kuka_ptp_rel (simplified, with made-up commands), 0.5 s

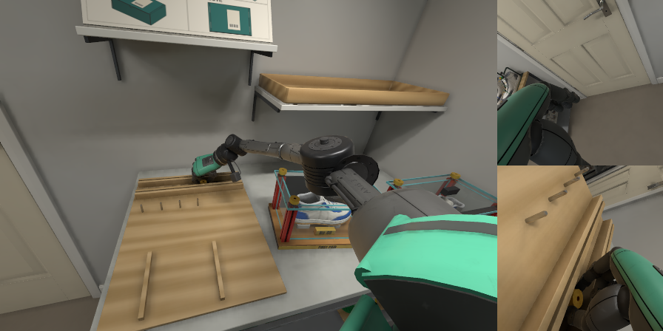R joints 91 46 -107 46 141 -40 -97, 689 -383 24, 39 -18 -90, 44 90 0, 10, tips 15 29 124, 15 65 125, 6 44 73, -10 40 65, -21 39 58. L joints 93 74 -33 96 80 -107 15, 443 427 421, 0 1 -100, -100 0 0, 96, tips 15 12 123, 21 -106 124, 4 -106 125, -13 -107 122, -28 -104 102. Torso joints 241. Base. Head -42 26. Camera 127 -61 496, 61 -60 -52, -66 -75 9

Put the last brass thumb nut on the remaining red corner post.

R: PTP_REL {A1 5.50, A2 4.07, A3 -2.10, A4 7.40, A5 -4.44, A6 0.10, A7 6.50}
R: GRIP(0.0)
R: SET_thumb({thumb_x -0.2, thumb_y -4.5, thumb_z 2.0})
R: SET_index({index_x 0.2, index_y 4.0, index_z 1.4})
R: SET_middle({middle_x 0.1, middle_y 0.3, middle_z -3.7})
R: SET_ring({ring_x 0.1, ring_y -0.2, ring_z -3.7})
R: SET_little({little_x -0.3, little_y 1.1, little_z -2.2})
L: PTP_REL {A1 -0.02, A2 0.09, A3 0.04, A4 0.08, A5 0.08, A6 0.00, A7 0.03}
